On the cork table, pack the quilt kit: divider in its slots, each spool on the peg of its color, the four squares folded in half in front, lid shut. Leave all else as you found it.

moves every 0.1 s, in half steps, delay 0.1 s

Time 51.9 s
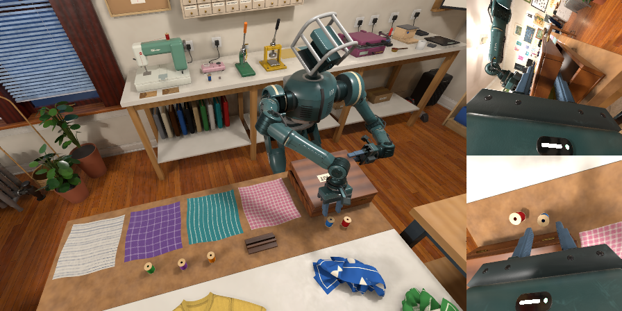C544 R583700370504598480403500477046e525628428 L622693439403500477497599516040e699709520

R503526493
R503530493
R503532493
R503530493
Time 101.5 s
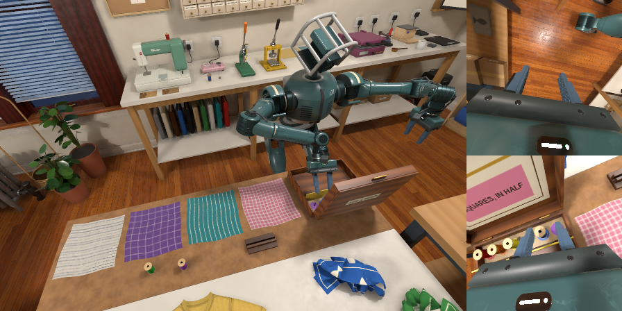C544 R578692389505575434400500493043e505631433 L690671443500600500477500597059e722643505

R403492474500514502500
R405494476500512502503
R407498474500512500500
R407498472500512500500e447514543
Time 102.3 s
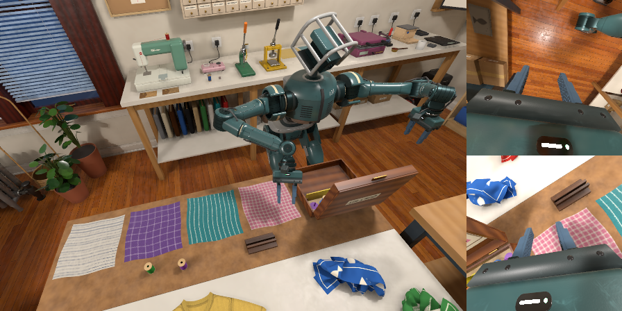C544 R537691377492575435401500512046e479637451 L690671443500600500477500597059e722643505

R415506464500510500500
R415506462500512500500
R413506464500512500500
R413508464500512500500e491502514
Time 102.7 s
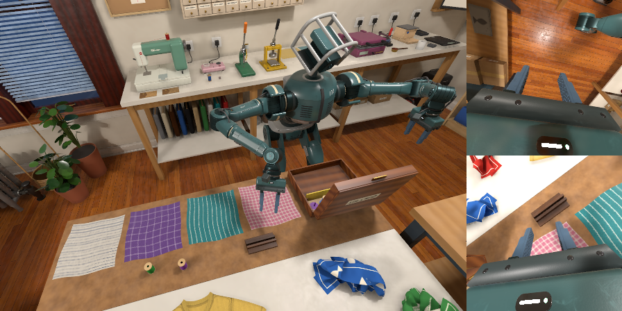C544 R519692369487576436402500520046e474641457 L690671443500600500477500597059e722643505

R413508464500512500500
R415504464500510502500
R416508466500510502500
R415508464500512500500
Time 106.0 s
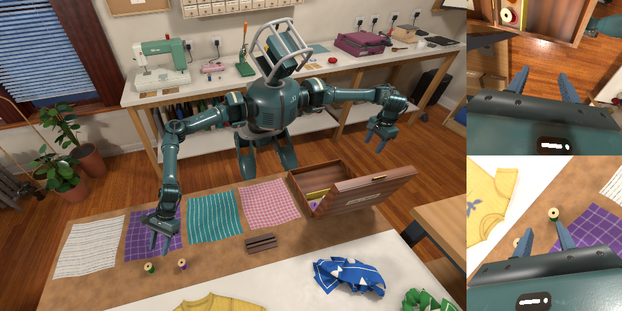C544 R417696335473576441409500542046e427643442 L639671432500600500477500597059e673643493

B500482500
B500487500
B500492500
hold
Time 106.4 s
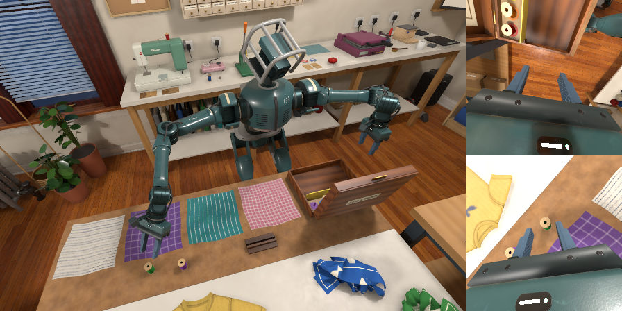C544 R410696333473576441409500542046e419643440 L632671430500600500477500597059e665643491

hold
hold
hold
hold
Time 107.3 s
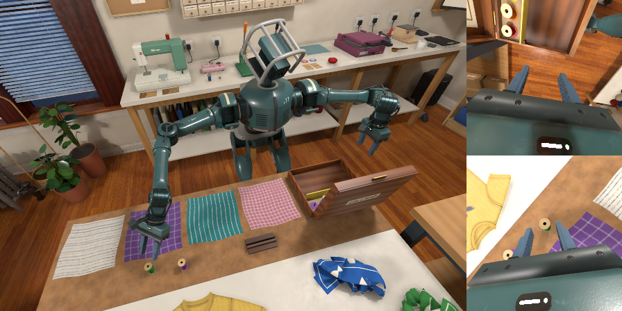C544 R409699332473576441409500542046e419644438 L632671430500600500477500597059e664643491

R495530487
R495530485
R495530485
R495530487
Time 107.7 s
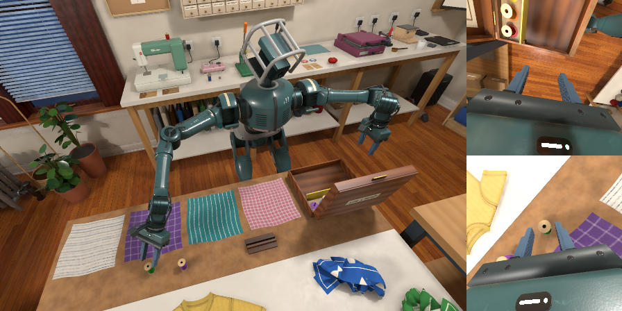C544 R408706329473576441409500542043e423646434 L632671430500600500477500597059e664643491

R496528489500500500497
R496524491
R496516493
R497508496
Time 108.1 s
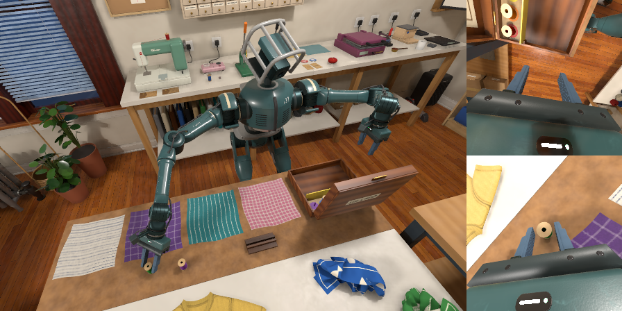C544 R407712326473576441409500542040e426650431 L632671430500600500477500597059e664643491

hold
R500500500
hold
R500500500500500500496
hold
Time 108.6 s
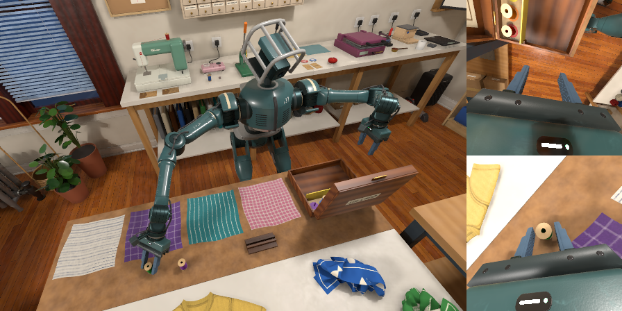C544 R407713326473576441409500542040e427650430 L632671430500600500477500597059e664643491

R500500500500500500496
R500500500500500500496
R500500500500500500496
R500500500500500500496
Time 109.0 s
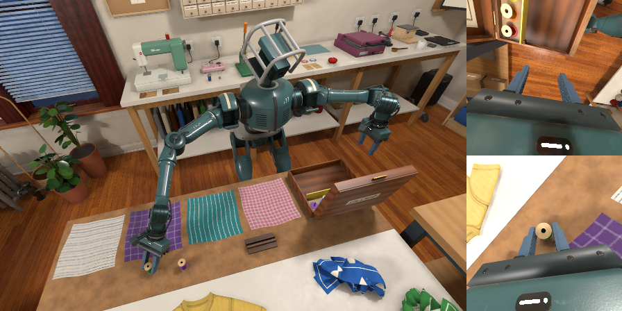C544 R407713326473576441409500542029e427650430 L632671430500600500477500597059e664643491

R500500500500500500496
R500500500500500500496
R500500500500500500496
hold
R500500500500500500496
hold
R500500500500500500505
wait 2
R500488502
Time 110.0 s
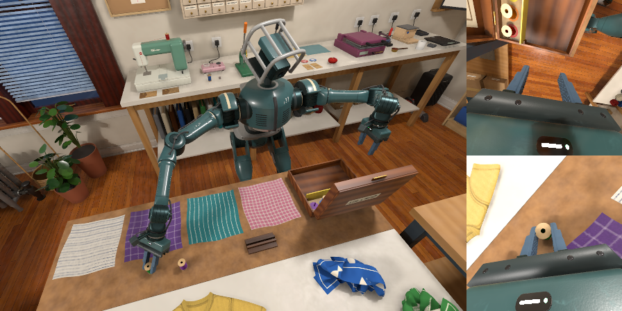C544 R407713326473576441409500542025e427650430 L632671430500600500477500597059e664643491

R501474504
R503460505
R505454507
R508450511
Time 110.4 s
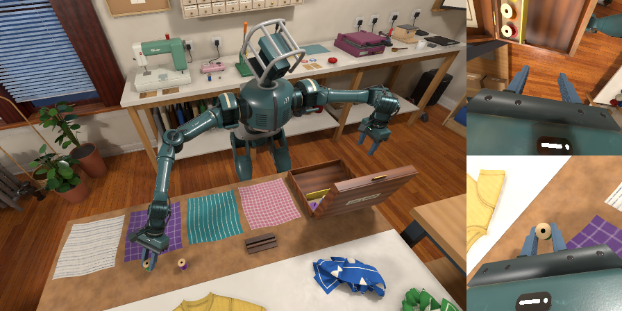C544 R408707327473576441409500541025e425648432 L632671430500600500477500597059e664643491

R519452513
R547462521502496500500
R576474532502490502500e479480527
R587484536500488500500e480484524
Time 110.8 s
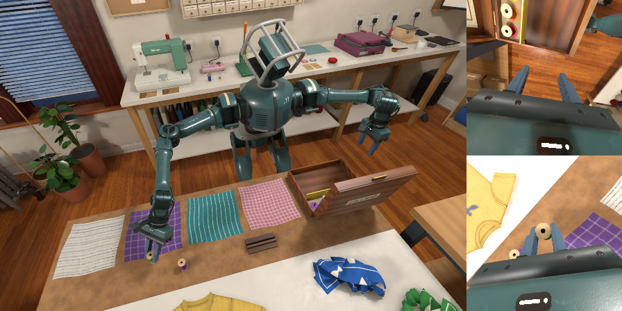C544 R415697331474577441408500539025e421644436 L632671430500600500477500597059e664643491

R589490535500488500500e485490519
R591494535502488500500e491494514
R591494535502488500500e495494507
R593492535500488500500
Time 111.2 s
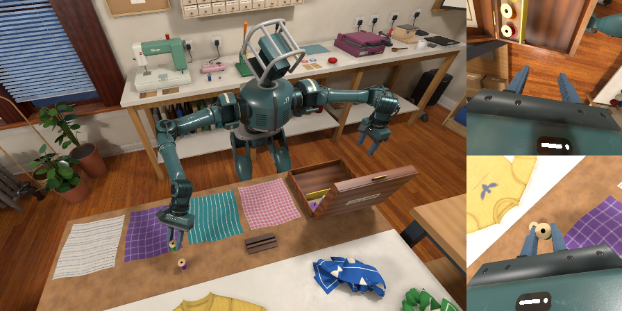C544 R435695339479577439405499531025e418641441 L632671430500600500477500597059e664643491

R593492537500490498500
R595492536500488498500
R593492535500488500500
R593494537502488500500e515484485
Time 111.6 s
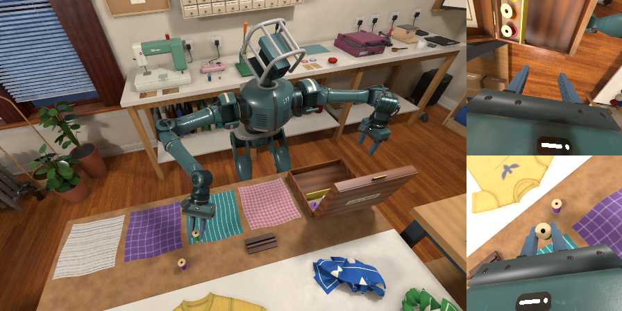C544 R455693347485576437403500523025e418640441 L632671430500600500477500597059e664643491

R591494535502488500500
R591492535500488500500
R593492537500488500500
R593492537500488500500e531482471
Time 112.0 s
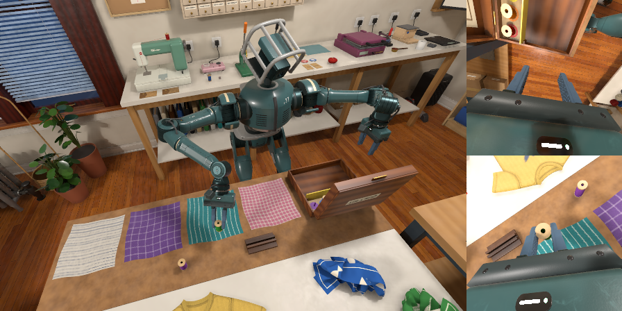C544 R475691355491576436401499514025e421637437 L632671430500600500477500597059e664643491

R595492536502488500500e538478468
R592494533502490500500e544480465
R594494532500490500500e548482464
R596496532500490500500e554482463
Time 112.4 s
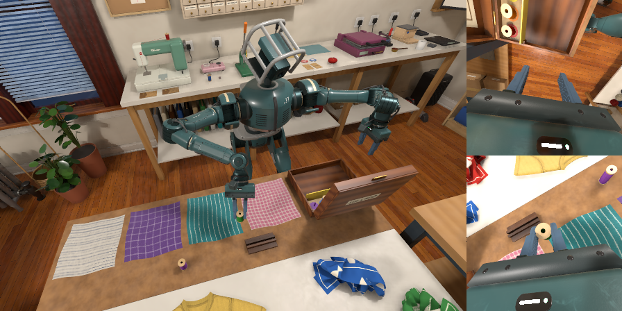C544 R496690363496577436400499506025e429633431 L632671430500600500477500597059e664643491

R594498530500490500500e558484464
R593500528500490500500e560484466
R593500528500490498500e569490466
R597500528502492498500e573492467
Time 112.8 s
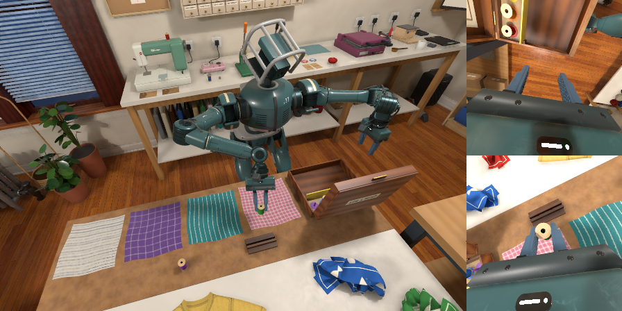C544 R516689370501577436400499498025e443630422 L632671430500600500477500597059e664643491

R595500526502492500500e576494471
R595500524500492500500e581492476
R595500526500492500500e582494480
R595500528500490500500e582500484
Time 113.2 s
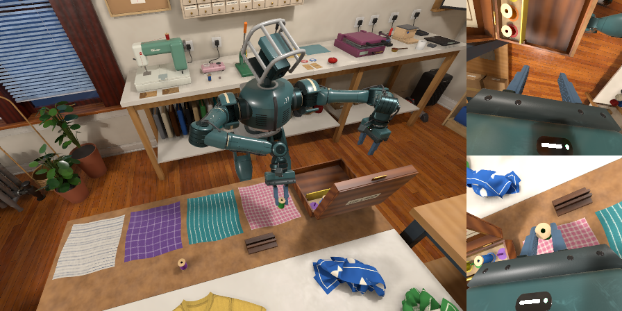C544 R537689376504577436400499492025e460628416 L632671430500600500477500597059e664643491

R595502526500490500500e582498490
R595500526500492498500
R595498526500492498500
R595500526500492500500
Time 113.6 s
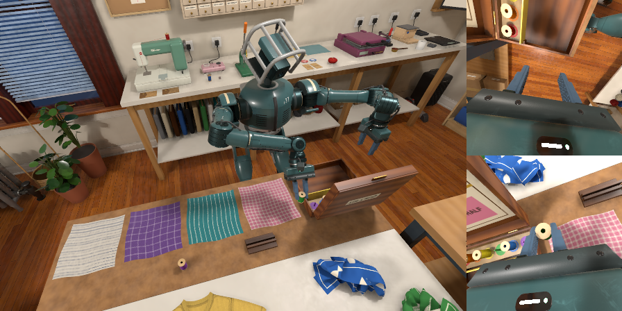C544 R558689382509577437401500486025e478628414 L632671430500600500477500597059e664643491

R595502526500492500500
R595502528500490500500
R593500526500490498500
R584504520500494498500
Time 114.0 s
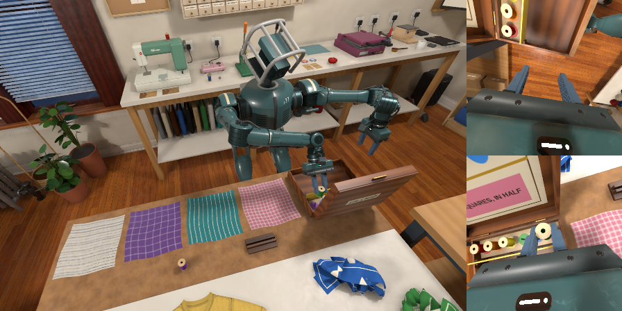C544 R579690388512577438402499480025e497630415 L632671430500600500477500597059e664643491

R569508511500496498500e563508520
R556512505e555508520
R543514502e542516514
R524522499
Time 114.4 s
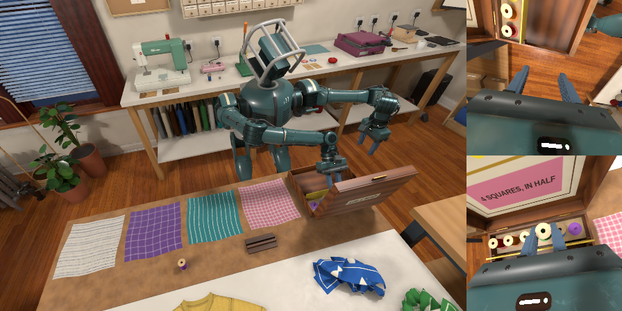C544 R594692390514577438403500477025e511632420 L632671430500600500477500597059e664643491

R510524498
R502520500
R500514500
R498508500
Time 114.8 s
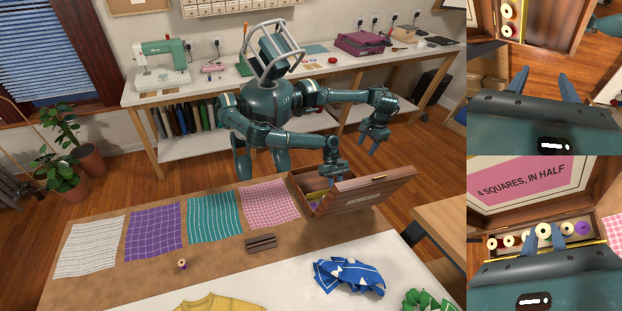C544 R596696390515577438403500477025e515636420 L632671430500600500477500597059e664643491

hold
R500500500
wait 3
R500502500
hold
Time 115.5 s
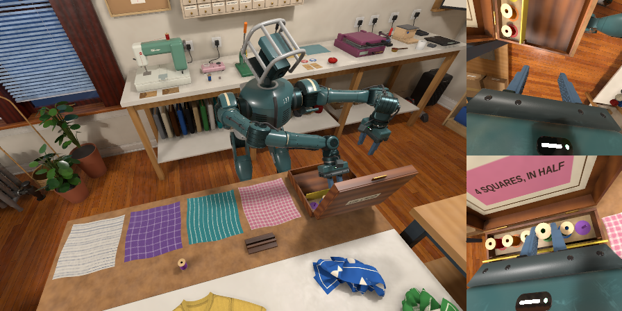C544 R596697390515577438403500477025e515636420 L632671430500600500477500597059e664643491

R500506498
R500508498
R502510498
R502510500
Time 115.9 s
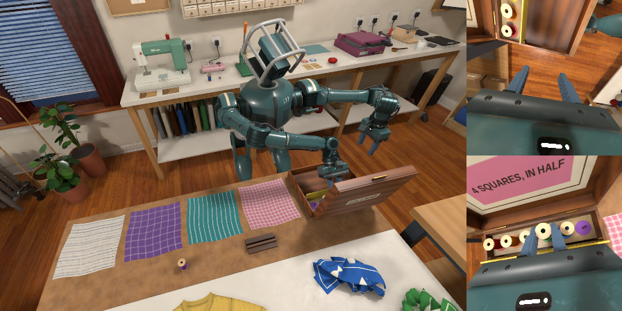C544 R596698390515577438403500477025e515637420 L632671430500600500477500597059e664643491

R500512500
R498512500
R500512500
R500514500
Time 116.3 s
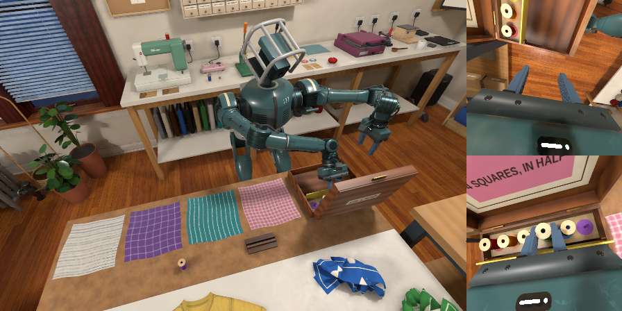C544 R596701390515577438403500477025e515639420 L632671430500600500477500597059e664643491

R500516500
R500516500
R500514500
R500510500
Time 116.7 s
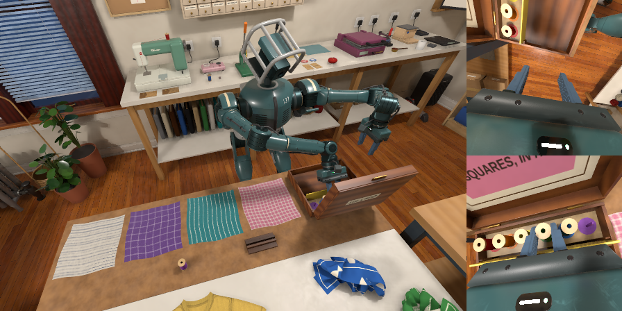C544 R596704390515577438403500477025e515640420 L632671430500600500477500597059e664643491

hold
hold
hold
R500500498500500502514
R500500498498500502509
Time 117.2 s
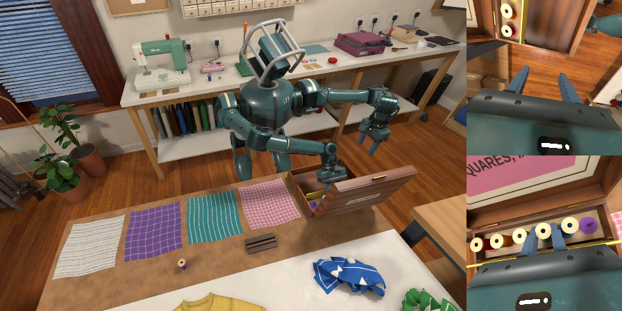C544 R596705390515577438403500477025e516641420 L632671430500600500477500597059e664643491

hold
hold
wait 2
R499490504
R498478509502500498500
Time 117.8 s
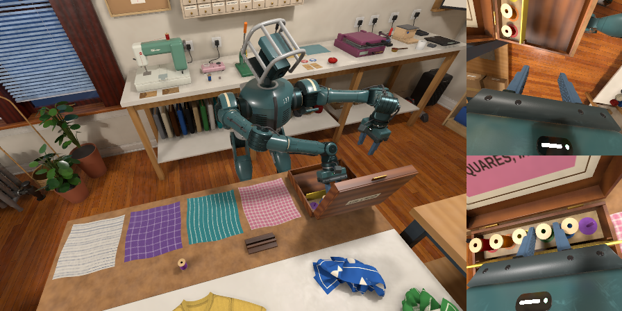C544 R596705390514577437403499477034e516641420 L632671430500600500477500597059e664643491

R496466513
R491460514
R469462506502502500500
R442468495504506499503
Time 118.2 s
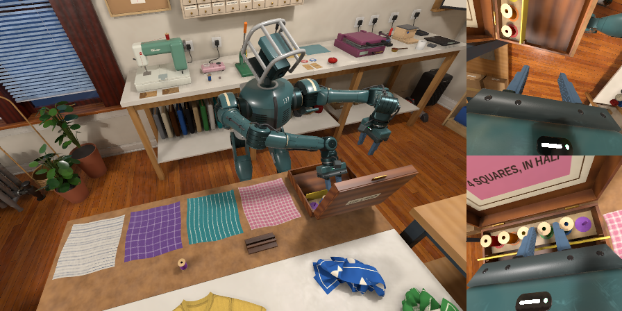C544 R595698392515577438403500477034e514637420 L632671430500600500477500597059e664643491

R423478483506508499500
R409488475506510501503
R404494470506510501500e419482483
R402494469506510501500
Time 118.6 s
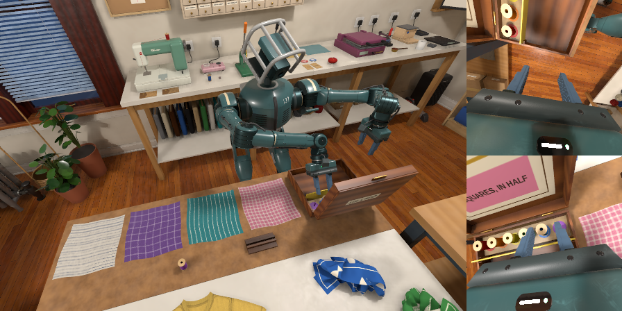C544 R579693389512579440402501483040e499632415 L632671430500600500477500597059e664643491

R404492470506510501500
R405492472506510501504
R407494472506510501500
R406496470506510501500
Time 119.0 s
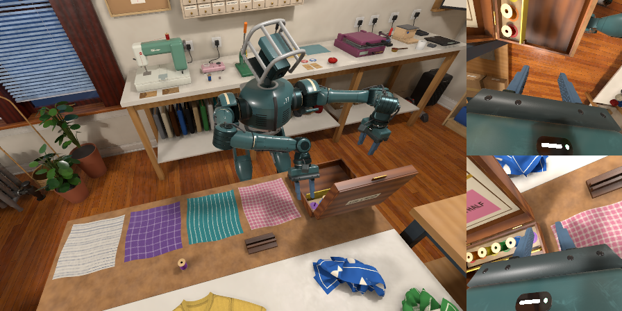C544 R558692382508582443401502490044e480630413 L632671430500600500477500597059e664643491

R406496468506508501500e421494512
R406498468504508501500
R405498466504508501500
R405500466504508501500
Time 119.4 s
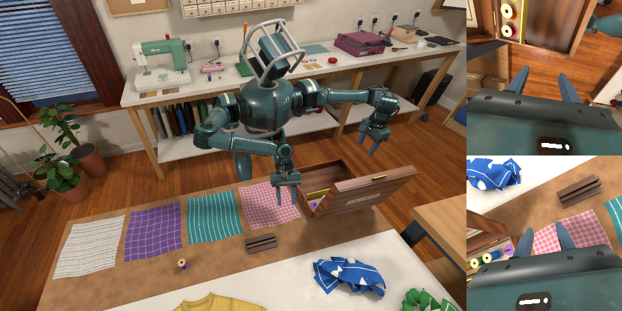C544 R537691375504584446400502496044e462630415 L632671430500600500477500597059e664643491

R405502464504508501500
R405504464504508501500e434506527
R405504464504508501500
R405502462504508501500
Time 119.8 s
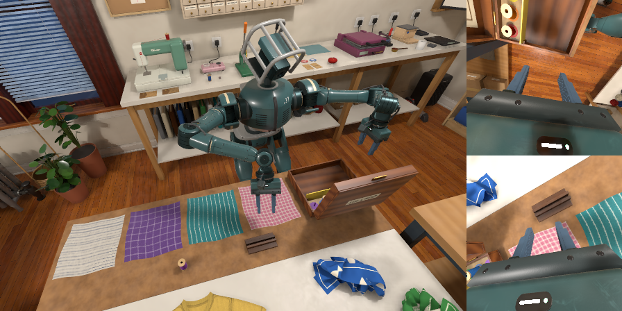C544 R516691367500586449400502502044e446632420 L632671430500600500477500597059e664643491

R407504462506508501500
R409504463504508499500
R407504463504508499500
R407504465504508501500e466506525
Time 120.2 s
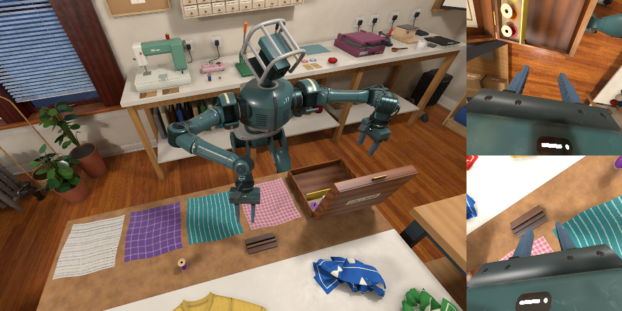C544 R495692359497588452400502508044e434635426 L632671430500600500477500597059e664643491

R407502463504508501500e474504522
R409502463504508501500e477508519
R407504463504508501500e481508516
R407504463504508501500
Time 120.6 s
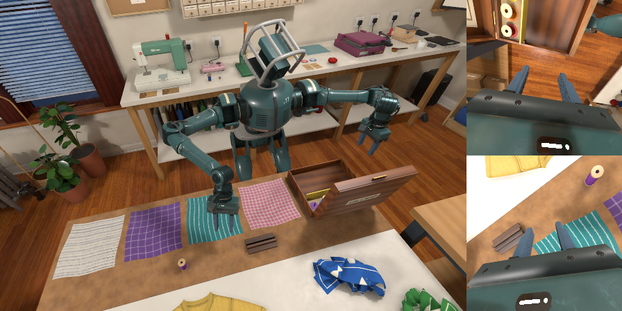C544 R475693351494589455401501514044e428637431 L632671430500600500477500597059e664643491

R411506465504506499500
R415510464504506499500
R428512467
R443514471
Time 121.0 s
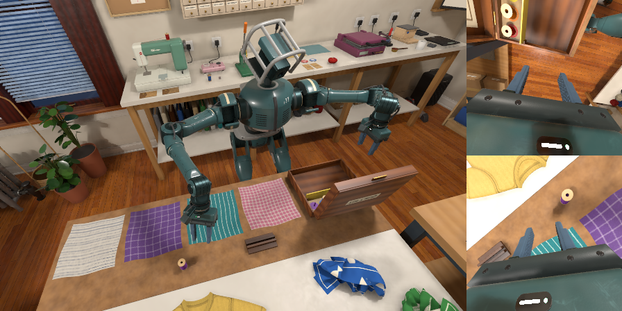C544 R455694342492591459402501519044e426639432 L632671430500600500477500597059e664643491

R447516470
R451520469
R460518475
R472512483
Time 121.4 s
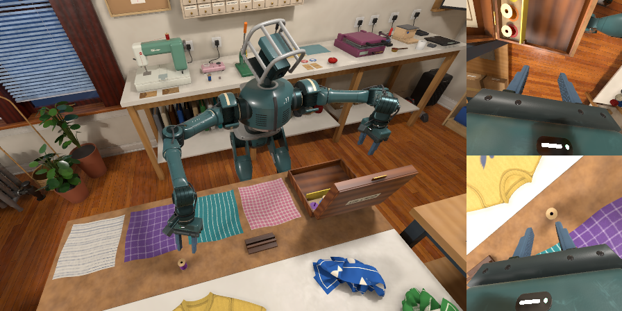C544 R443698336492591459402500520044e427642430 L632671430500600500477500597059e664643491

R488504490
R497500496
hold
hold
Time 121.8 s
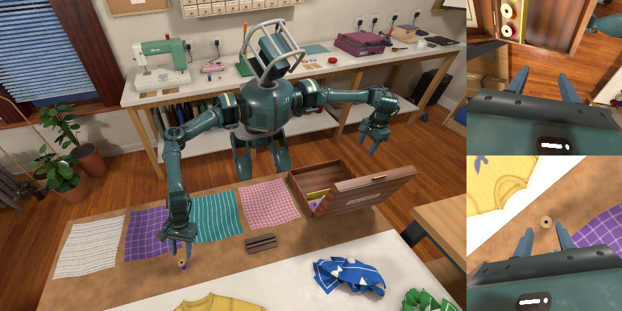C544 R440699333492591459402500520044e429643429 L632671430500600500477500597059e664643491

R498506498
R497514496
R496524493
R496528489498502502497
R495530487
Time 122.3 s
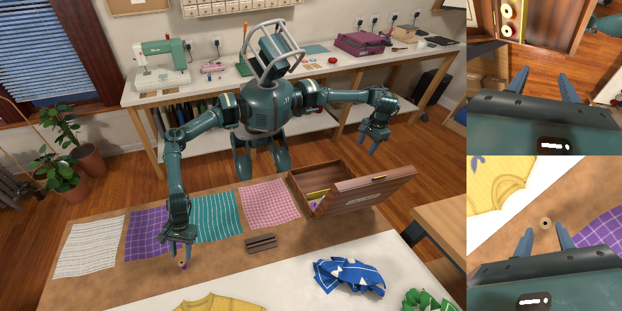C544 R439702332492591459402500520044e429644428 L632671430500600500477500597059e664643491

R496530489
R494530489
R494530489
R496524491
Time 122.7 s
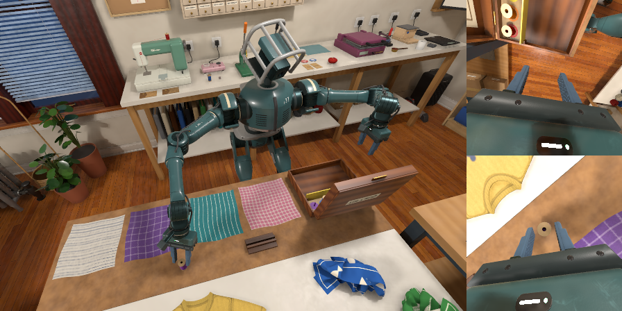C544 R438709330491591459402499521041e432647426 L632671430500600500477500597059e664643491

R497516495
R498508498
hold
hold
